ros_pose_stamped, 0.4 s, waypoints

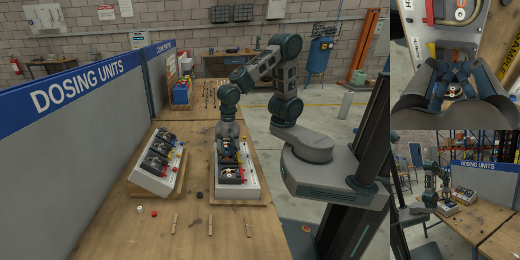R 413 74 117, 0 0 -100, 88 -47 0, 11, tips 0 -13 157, 14 0 157, 0 16 157, -16 0 157. Base. Camera 318 803 612, 27 -84 -46, -96 -28 -5
pose: {position: {x: 0.4132, y: 0.0743, z: 0.1166}, orientation: {x: 0.857, y: 0.516, z: -0.001, w: 0.001}}
gripper: {position: 0.0105}
thumb: {thumb_x: 0.0000, thumb_y: -0.0135, thumb_z: 0.1571}
index: {index_x: 0.0141, index_y: 0.0000, index_z: 0.1572}
middle: {middle_x: 0.0000, middle_y: 0.0161, middle_z: 0.1570}
ring: {ring_x: -0.0156, ring_y: 0.0000, ring_z: 0.1568}
base: {forward: 0.0000, left: 0.0000, turn_left: 0.000}

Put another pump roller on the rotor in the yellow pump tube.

pose: {position: {x: 0.4132, y: 0.0741, z: 0.1187}, orientation: {x: 0.859, y: 0.512, z: 0.000, w: 0.001}}
gripper: {position: 0.0084}
thumb: {thumb_x: 0.0000, thumb_y: -0.0140, thumb_z: 0.1571}
index: {index_x: 0.0147, index_y: 0.0000, index_z: 0.1573}
middle: {middle_x: 0.0000, middle_y: 0.0166, middle_z: 0.1571}
ring: {ring_x: -0.0161, ring_y: 0.0000, ring_z: 0.1568}
base: {forward: 0.0001, left: 0.0000, turn_left: 0.000}
